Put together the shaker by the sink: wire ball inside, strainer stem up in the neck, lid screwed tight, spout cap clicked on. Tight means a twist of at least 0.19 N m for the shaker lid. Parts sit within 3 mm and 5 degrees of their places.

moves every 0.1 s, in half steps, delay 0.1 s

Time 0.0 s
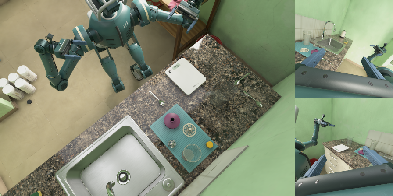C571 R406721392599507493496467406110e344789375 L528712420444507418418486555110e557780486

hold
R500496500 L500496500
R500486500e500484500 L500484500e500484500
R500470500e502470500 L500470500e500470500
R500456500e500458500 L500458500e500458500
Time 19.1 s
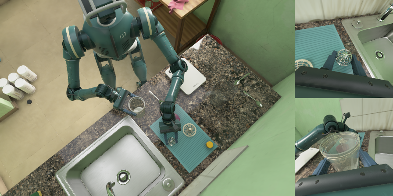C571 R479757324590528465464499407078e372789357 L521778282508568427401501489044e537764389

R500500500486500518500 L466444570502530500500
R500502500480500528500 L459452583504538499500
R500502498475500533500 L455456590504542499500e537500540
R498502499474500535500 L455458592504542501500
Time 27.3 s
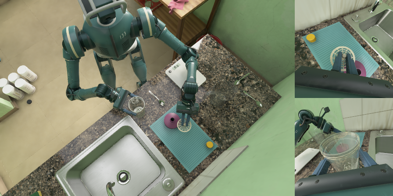C571 R478757324590527465464501407078e371789358 L537767303490570429401500514013e553764407

L420426526500512500500
L420424526500512500500
L420424526500512502500
L420426526500512502500
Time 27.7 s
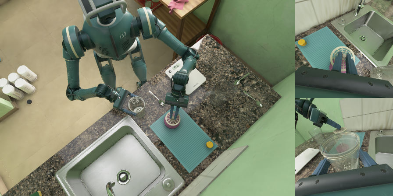C571 R478757324590527465464501407078e371789358 L518749310483570431403500524013e551757400

L420432526500510500500
L419440529500510500500
L419458529500512500500
L417476529500512500500
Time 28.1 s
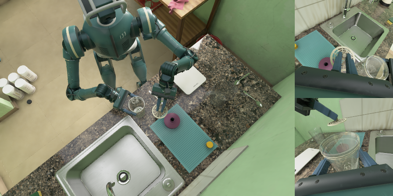C571 R478757324590527465464501407078e371789358 L500736316477570432405500532013e547751393

L414492528500510500500
L414502528500510500500
L420508528500508500500e469510475
L430508526500508500500
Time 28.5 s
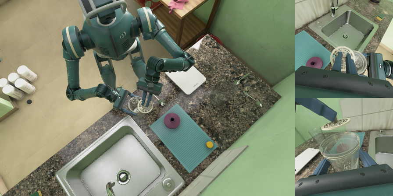C571 R478757324590527465464501407078e371789358 L483736322473570434408500538013e541751387

L449506517
L468504510500504500500
L483500506
hold
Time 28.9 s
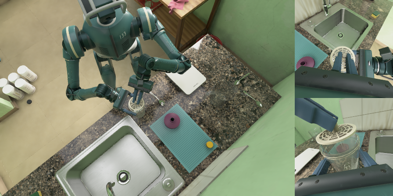C571 R478757324590527465464501407078e371789358 L474737325471570435409501541013e537751384

L500500500
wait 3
L502502500502500500500
L502508500
L501514498502500501500
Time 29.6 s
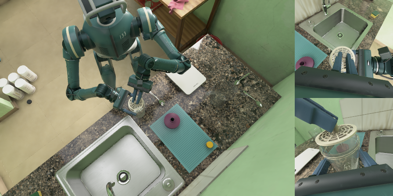C571 R478757324590527465464501407078e371789358 L475737325471570435409500541013e537751384

L500518498
L500520500
L500522502
L500522500
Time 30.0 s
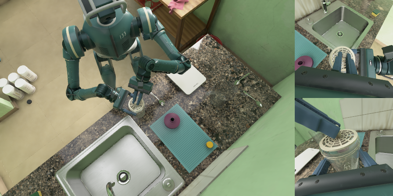C571 R478757324590527465464501407078e371789358 L475741324470571436409499541013e538754386

L500520500
L500514500
L500510500500500500512
hold
